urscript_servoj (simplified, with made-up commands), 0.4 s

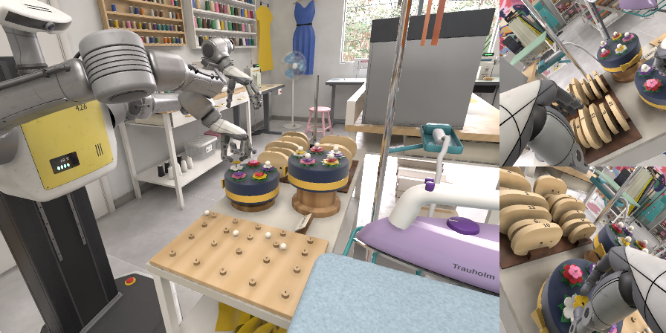R joints 110 7 -83 85 -111 71 -94, 473 273 134, -1 0 -100, 93 38 -1, 9, tips 17 33 123, 18 69 124, 7 48 73, -11 44 64. L joints -10 78 50 114 -94 96 -167, 402 502 270, 0 0 -100, -100 0 0, 104, tips 9 10 133, 25 -112 135, 6 -113 135, -11 -113 131. Torso joints 581. Base. Camera 831 -468 452, -36 85 -38, 93 37 -5
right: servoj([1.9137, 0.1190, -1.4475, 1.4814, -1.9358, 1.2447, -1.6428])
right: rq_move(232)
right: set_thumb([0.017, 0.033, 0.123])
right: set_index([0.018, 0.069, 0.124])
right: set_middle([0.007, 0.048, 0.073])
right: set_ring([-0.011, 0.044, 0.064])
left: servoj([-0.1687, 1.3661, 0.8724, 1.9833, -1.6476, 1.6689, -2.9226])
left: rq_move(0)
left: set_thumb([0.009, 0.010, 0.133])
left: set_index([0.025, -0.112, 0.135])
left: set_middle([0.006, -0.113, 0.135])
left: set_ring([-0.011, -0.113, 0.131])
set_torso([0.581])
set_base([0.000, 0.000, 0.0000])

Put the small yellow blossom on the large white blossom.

right: servoj([1.9082, 0.1056, -1.4604, 1.4758, -1.9474, 1.2450, -1.6317])
right: rq_move(255)
right: set_thumb([0.017, 0.037, 0.122])
right: set_index([0.019, 0.065, 0.123])
right: set_middle([0.007, 0.048, 0.072])
set_base([0.000, 0.000, -0.0001])
